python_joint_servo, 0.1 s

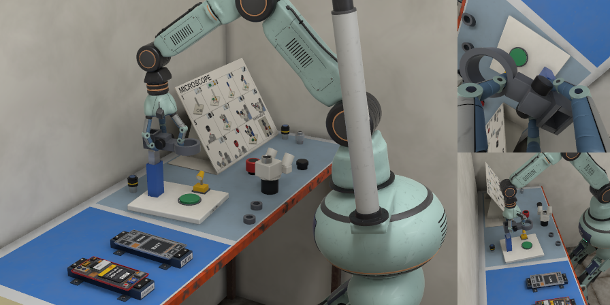R joints 3 26 90 1 59 2, 496 -28 941, -8 1 -100, 99 -10 -8, 53, tips 0 -49 146, 22 13 145, -24 13 145. Torso joints 236. Base. Camera -305 1759 1683, 30 -88 -37, -95 -32 -1
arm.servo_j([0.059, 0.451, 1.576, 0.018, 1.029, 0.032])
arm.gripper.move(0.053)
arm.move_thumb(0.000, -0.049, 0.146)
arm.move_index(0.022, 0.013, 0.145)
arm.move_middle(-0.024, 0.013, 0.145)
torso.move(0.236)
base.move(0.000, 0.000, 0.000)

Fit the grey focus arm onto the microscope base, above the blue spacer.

arm.servo_j([0.059, 0.459, 1.578, 0.018, 1.019, 0.032])
arm.gripper.move(0.038)
arm.move_thumb(0.000, -0.019, 0.139)
arm.move_index(-0.007, -0.006, 0.126)
arm.move_middle(0.006, -0.004, 0.128)
